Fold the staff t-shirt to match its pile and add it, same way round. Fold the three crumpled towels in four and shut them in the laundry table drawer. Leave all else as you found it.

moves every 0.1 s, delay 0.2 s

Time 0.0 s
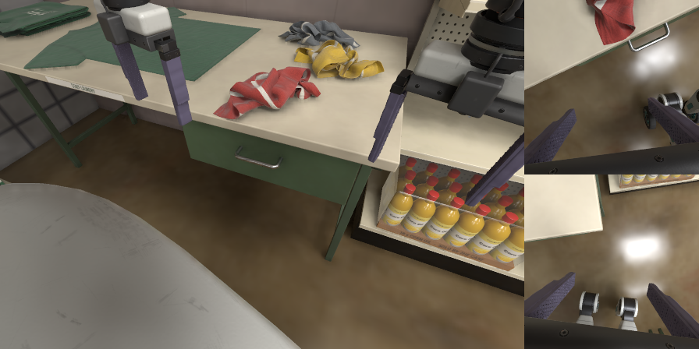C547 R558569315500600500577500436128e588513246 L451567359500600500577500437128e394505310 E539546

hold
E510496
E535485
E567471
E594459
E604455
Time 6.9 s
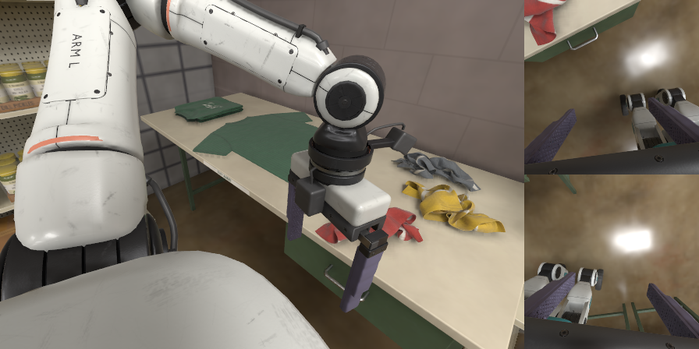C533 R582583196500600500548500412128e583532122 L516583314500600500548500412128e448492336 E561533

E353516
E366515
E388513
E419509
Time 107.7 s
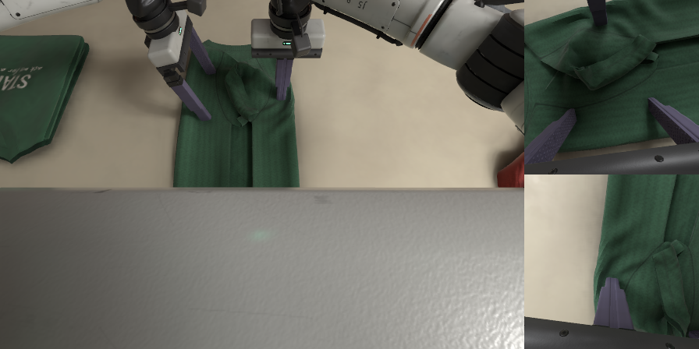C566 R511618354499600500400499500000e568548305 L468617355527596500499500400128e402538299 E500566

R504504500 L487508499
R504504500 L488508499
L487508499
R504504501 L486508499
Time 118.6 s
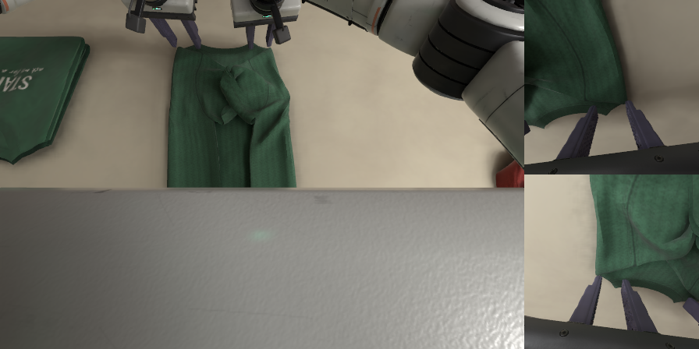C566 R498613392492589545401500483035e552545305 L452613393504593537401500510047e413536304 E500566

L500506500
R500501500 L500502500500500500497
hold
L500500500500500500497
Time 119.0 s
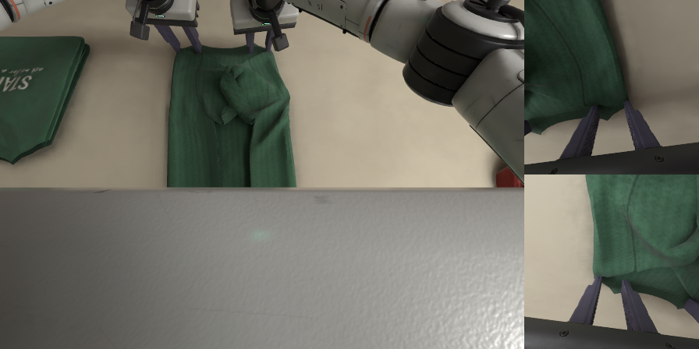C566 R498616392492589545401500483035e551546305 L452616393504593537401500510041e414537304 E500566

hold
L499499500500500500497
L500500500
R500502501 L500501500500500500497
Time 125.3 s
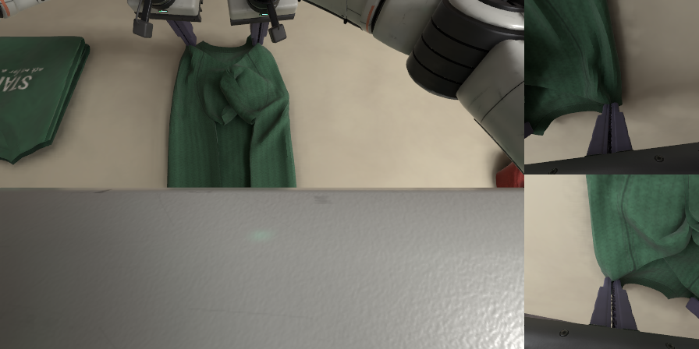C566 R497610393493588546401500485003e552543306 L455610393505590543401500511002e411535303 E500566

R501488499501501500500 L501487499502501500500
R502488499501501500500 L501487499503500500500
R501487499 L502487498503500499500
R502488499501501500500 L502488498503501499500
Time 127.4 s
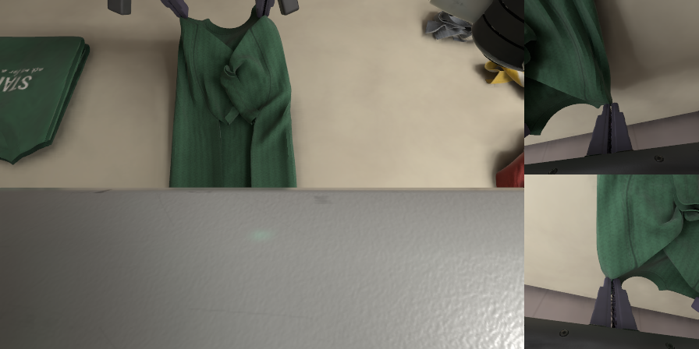C566 R501588390492583555401500486003e565535307 L456588390508583555401500514002e400526298 E500566

R505475497503500501500 L499475496503500500500
R505474497503500501500 L499475497504501500500
R504475495504500500500 L499476497504501499500
R504477494504500500500 L500476495503500499500
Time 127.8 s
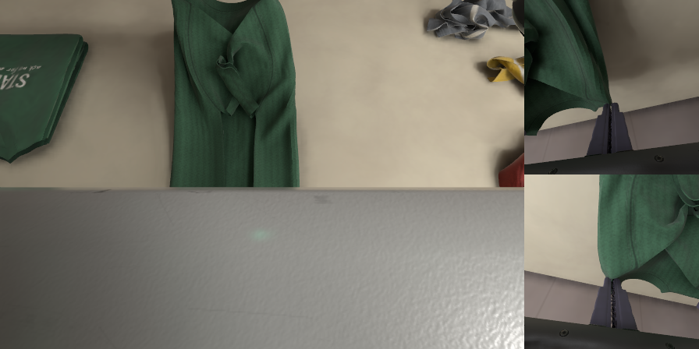C566 R503575388491580560401499486003e571530306 L455575389508580559401499514002e397520296 E500566

R501478492503499500500 L500477492503500500500
R501479491503499500500 L501478490503501500500
R501478491503499501500 L501479490503501500500
R502478491502499501500 L501479491503501499500
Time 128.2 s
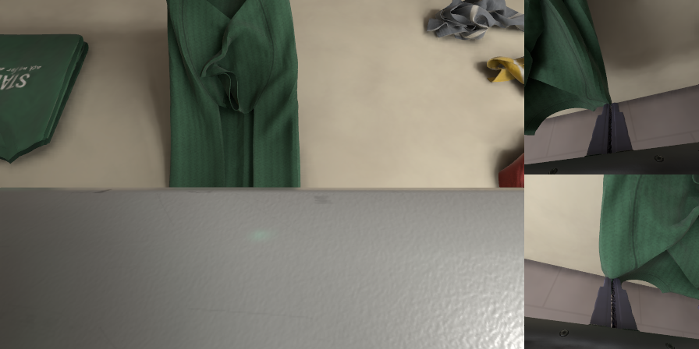C566 R504565385491576564401500485003e575526306 L455565386509577563401500515002e393516293 E500566

R502479490502499500500 L501478491503501499500
R501478490503499500500 L500479491502501500500
R501479491503500500500 L501479491502501500500e495490494
R501479491503500501500 L502478491503501499500e495488493
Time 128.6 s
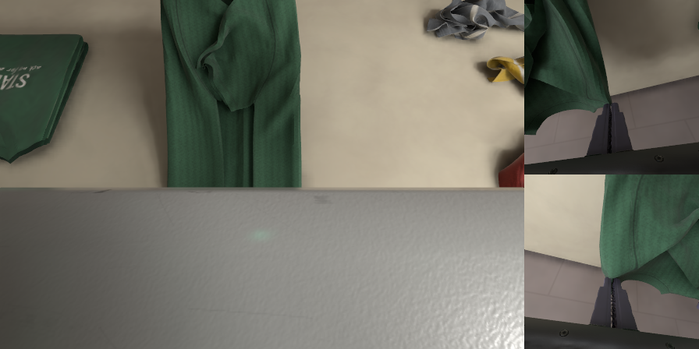C566 R504555381489573567401500484003e579522305 L456555381511574566401500516002e390514290 E500566

R501478490503499501500 L501478490503500499500e494490492
R502479490503499500500 L501479490503500500500e496493494
R501480492503500500500 L501480492503501500500
R500488495 L500488495
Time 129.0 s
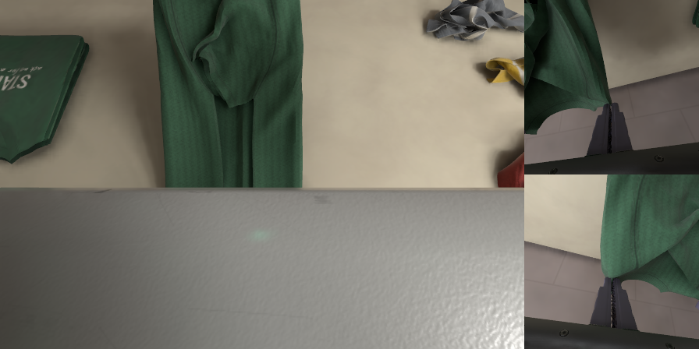C566 R505546376488570570401500483003e581518303 L456546377512571570401500517002e388510287 E500566

R500496498
hold
hold
L500500500
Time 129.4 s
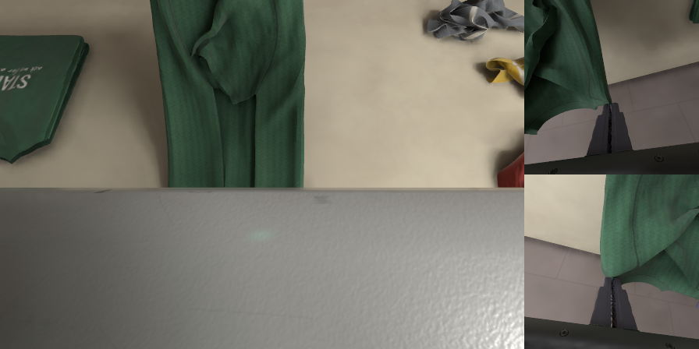C566 R505543375488569571401500483003e582517303 L456543376513570571402500518002e387509285 E500566

hold
B499500500
B492500500
B478500500
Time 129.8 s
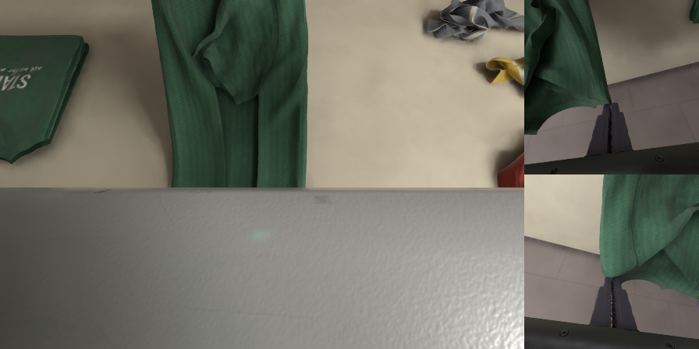C566 R505543375488569571401500483003e582517303 L456543376513570570402500518002e387509285 E500566

B463500500
B452500500
R500498498 B448500501
B451500501
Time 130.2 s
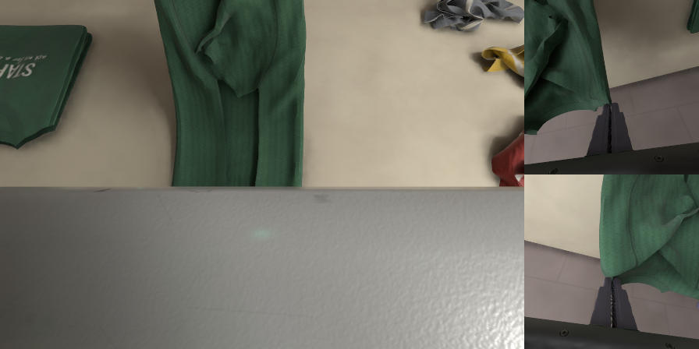C566 R505543375488569571401500483003e582517305 L456543376513570570402500518002e387509288 E500566

B460500500
B475500500
B491500500
hold
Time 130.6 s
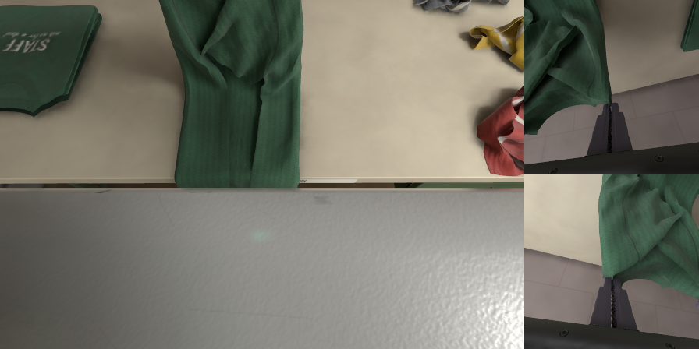C566 R505543375488569572401500483003e582517305 L456543376513569571402500518002e387509288 E500566

hold
hold
hold
hold
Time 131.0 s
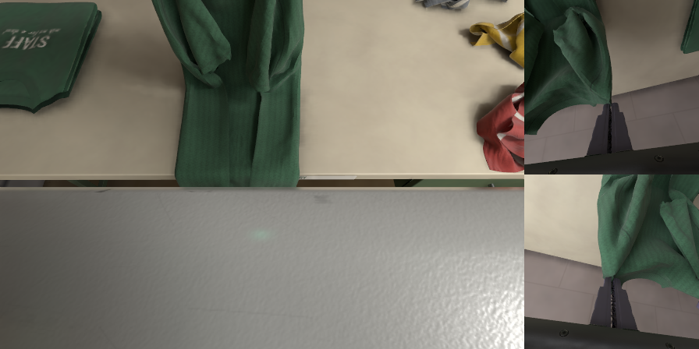C566 R505543375488569571401500483003e582517303 L456543376513570570402500518002e387509285 E500566

hold
hold
hold
hold
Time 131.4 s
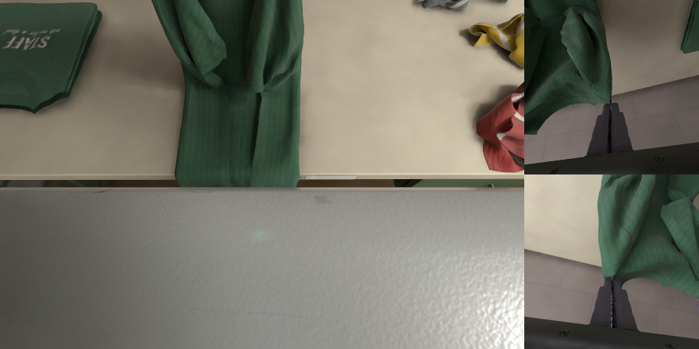C566 R505543375488569571401500483003e582517303 L456543376513570571402500518002e387509285 E500566

hold
hold
hold
hold
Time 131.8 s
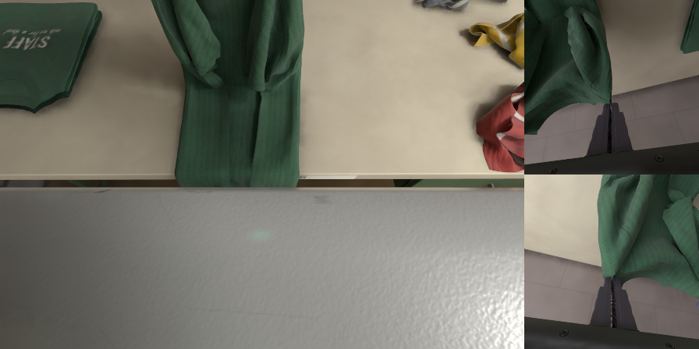C566 R505543375488569571401500483003e582517303 L456543376513570571402500518002e387509285 E500566

hold
hold
hold
hold
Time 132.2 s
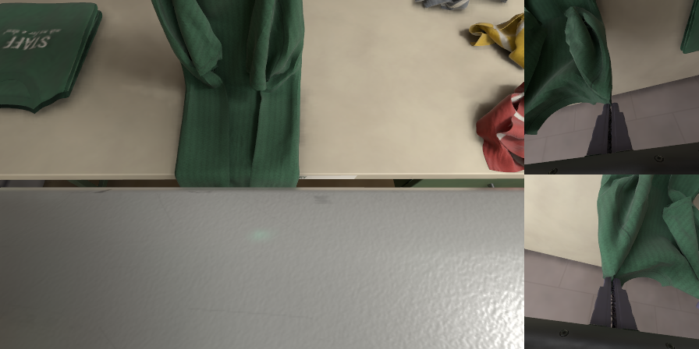C566 R505543375488569571401500483003e582517303 L456543376513570571402500518002e387509285 E500566

hold
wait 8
R501498511502500500500 L501498510502500500500
R502495521503500501500 L502495521503500499500
R502495525503500501500 L502495525504500499500
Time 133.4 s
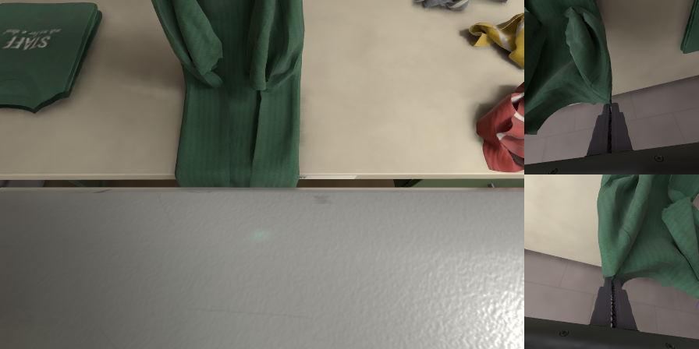C566 R505543377488568572401500483003e581517303 L456543377512569571402499518002e388509286 E500566

R502495525504500501500 L502495525504500499500
R502494524504500500500 L502494524505500499500
R503494524504500500500 L502494524505500499500
R502494525505500501500 L502495524504500499500
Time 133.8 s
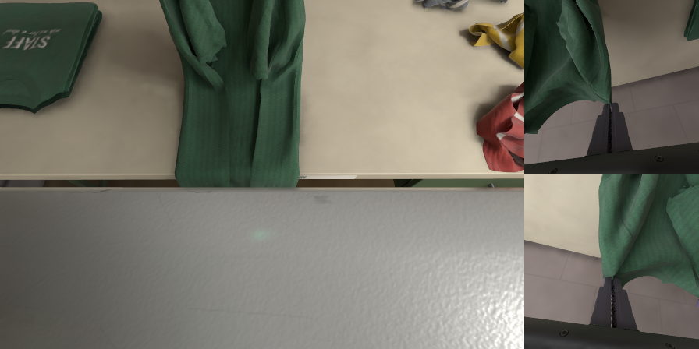C566 R506541388487565575401500483003e579518304 L457541388514565575402500518002e392510290 E500566

R502495525504500501500 L502494525504500500500
R502495524504500501500 L503494524505500500500
R502494524505500501500 L502494524505500499500
R502494524504500501500 L502494524504500499500
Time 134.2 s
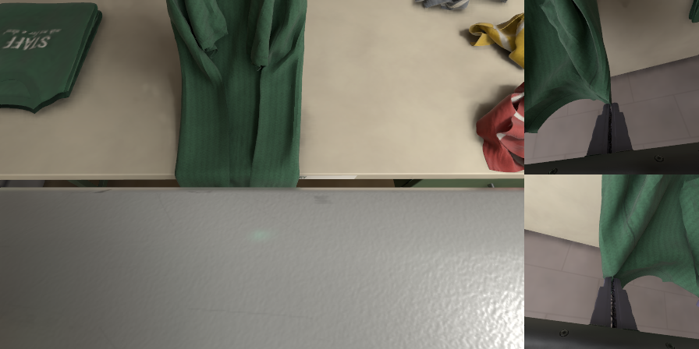C566 R507538399487560579401500483003e576518305 L458538399514560579402500518002e397511294 E500566

R502494525504500501500 L502494524504500499500e513499508
R502494524504500501500 L502495524504500499500
R502495522504500500500 L501495522504500499500
R501496514503500500500 L501497513503500500500
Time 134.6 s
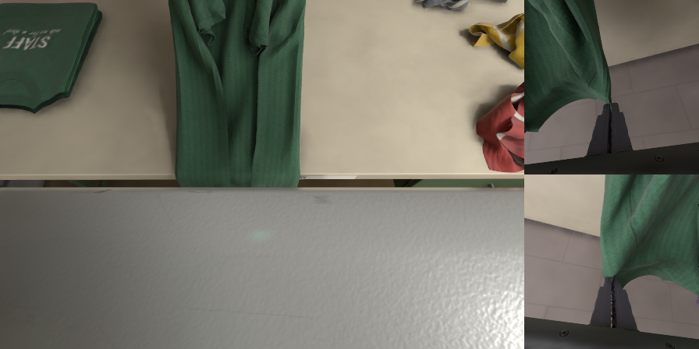C566 R508536410486555582401500483003e571519306 L459536410515555582402500518002e402512297 E500566

L500498505
L500499500
hold
hold
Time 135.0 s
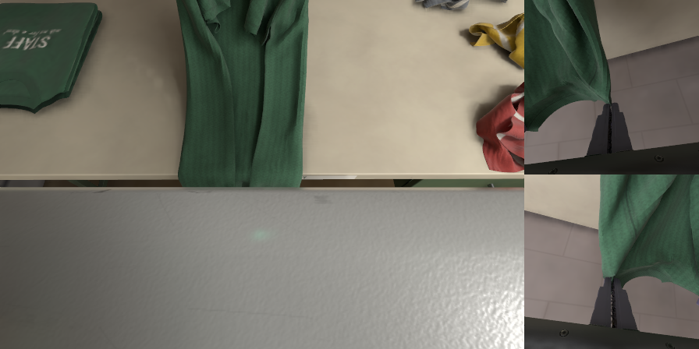C566 R509535413486553583401500483003e570519306 L460535414515553583402500518002e405512299 E500566

hold
R500500500 L500499500
L500499501
hold
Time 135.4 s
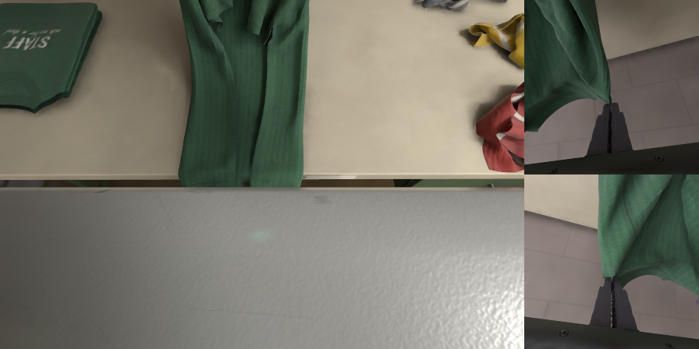C566 R509535413486553584401500483003e570519306 L460535414515553583402500518002e405512298 E500566

hold
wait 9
B495500500
B484500500
B469500500
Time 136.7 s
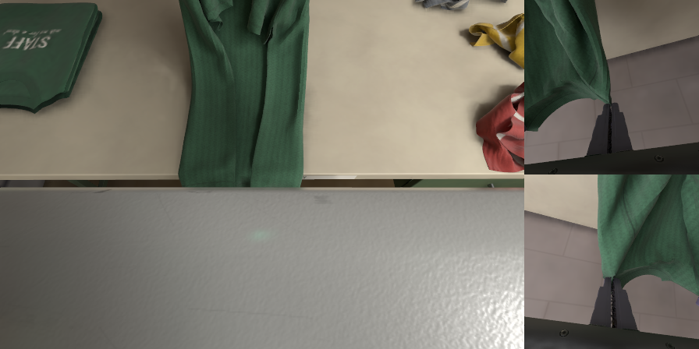C566 R509535413486553583401500483003e570519305 L460535414515553583402500518002e405512298 E500566

B456500500
B447500500
B443500501
B442500501
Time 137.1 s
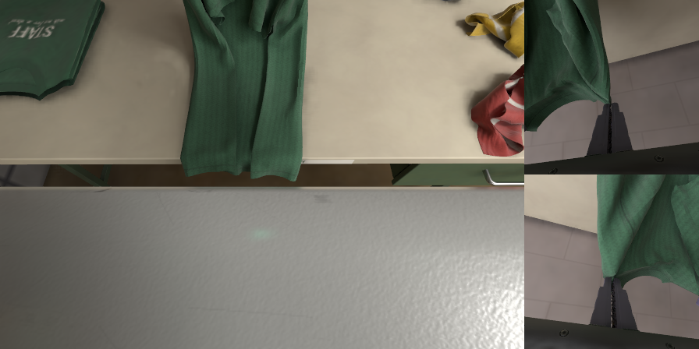C566 R509535413486553583401500483003e570519303 L460535414515553583402500518002e405512295 E500566

B446500500
B454500500
B465500500
B478500500
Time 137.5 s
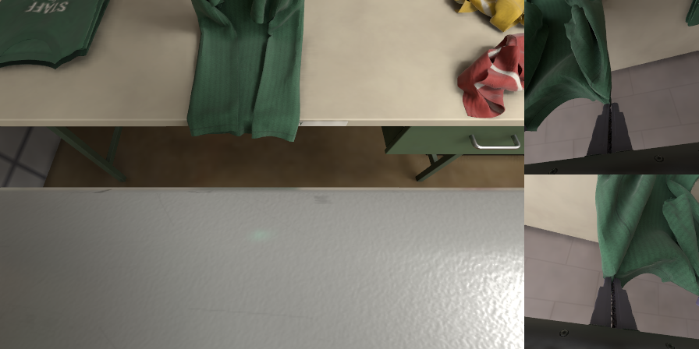C566 R509535413486553584401500483003e570519304 L460535414515553584402500518002e405513297 E500566

hold
hold
hold
hold
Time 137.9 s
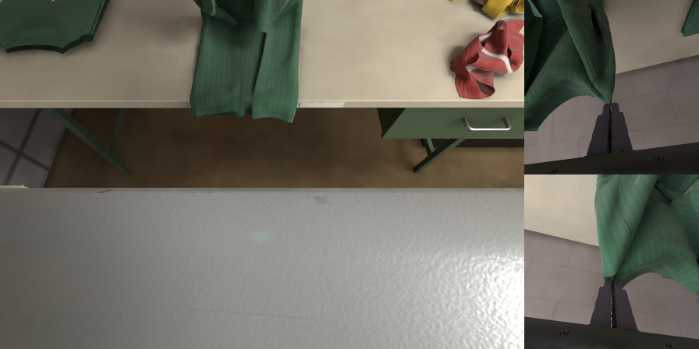C566 R509535413486553584401500483003e570519306 L460535414515553584402500518002e405513299 E500566

hold
hold
hold
hold
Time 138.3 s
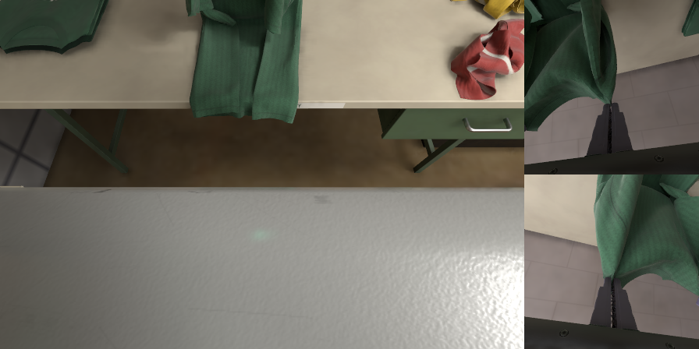C566 R509535413486553584401500483003e570519306 L460535414515553583402500518002e405512299 E500566

hold
hold
hold
hold
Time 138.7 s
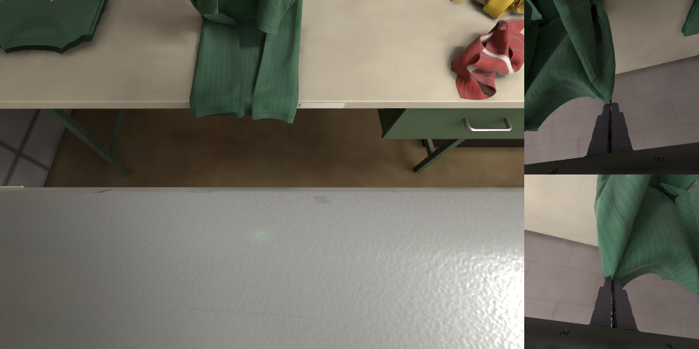C566 R509535413486553584401500483003e570519306 L460535414515553583402500518002e405512299 E500566

hold
hold
hold
hold
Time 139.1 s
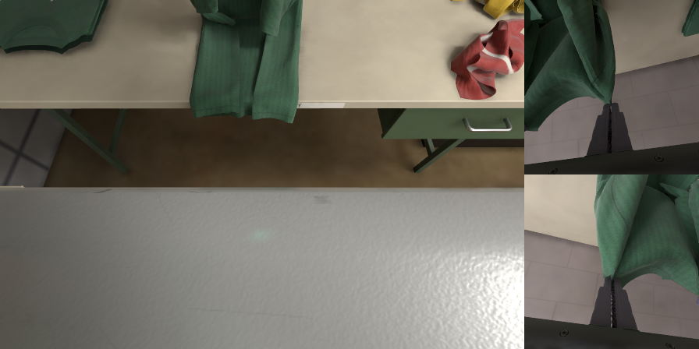C566 R509535413486553584401500483003e570519306 L460535414515553583402500518002e405512299 E500566

hold
hold
hold
hold
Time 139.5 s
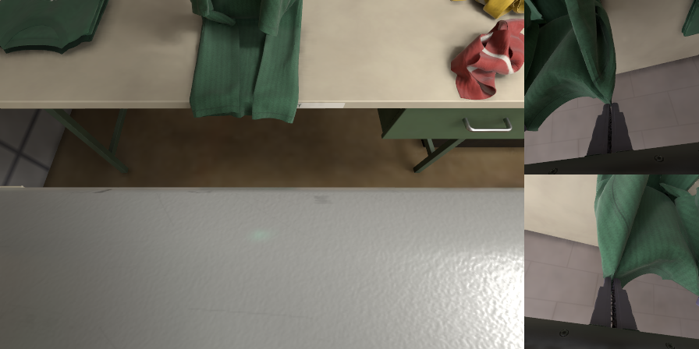C566 R509535413486553584401500483003e570519306 L460535414515553583402500518002e405512299 E500566

hold
hold
hold
hold
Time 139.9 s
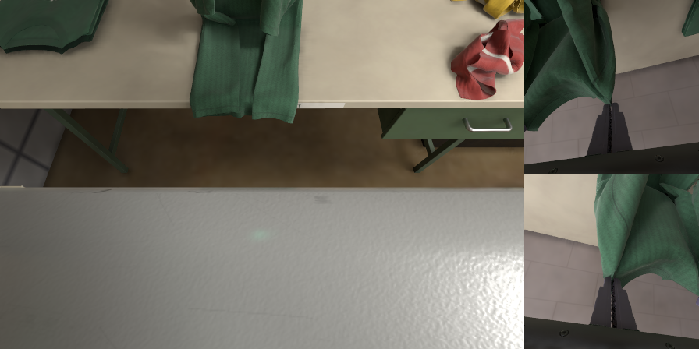C566 R509535413486553584401500483003e570519306 L460535414515553583402500518002e405512299 E500566

hold
hold
hold
hold
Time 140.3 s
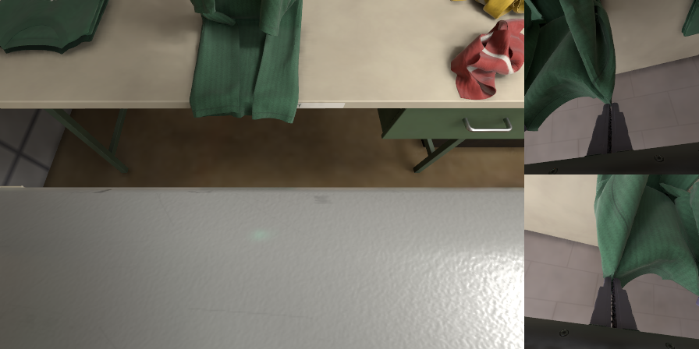C566 R509535413486553584401500483003e570519306 L460535414515553583402500518002e405512299 E500566

hold
hold
hold
hold
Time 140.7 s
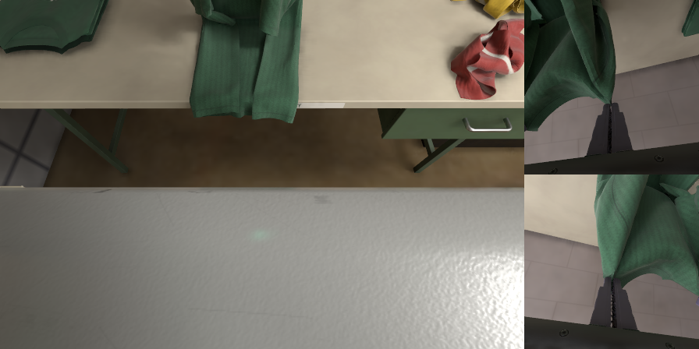C566 R509535413486553584401500483003e570519306 L460535414515553583402500518002e405512299 E500566

hold
hold
hold
hold
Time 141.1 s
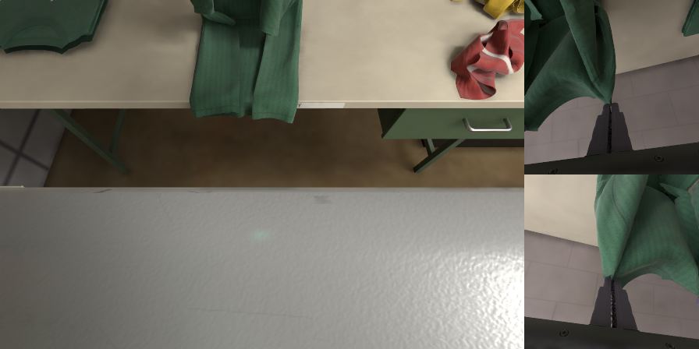C566 R509535413486553584401500483003e570519306 L460535414515553583402500518002e405512299 E500566

hold
hold
R501507494502495501500 L501507494502501500500
R502514489504489501500 L501515488504502499500
R504518487504487502500 L502518486505502499500
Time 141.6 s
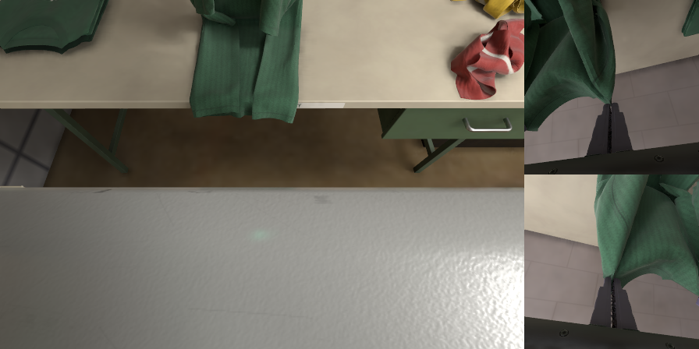C566 R508535413485553584402500482003e573520306 L460535413515553584402500518002e403513298 E500566

R502517486504487502500 L502517485504502499500
R502517485504487502500 L502517485504503499500
R502516485504488502500 L502517486504503499500
R503517486504488502500 L502517486504502499500
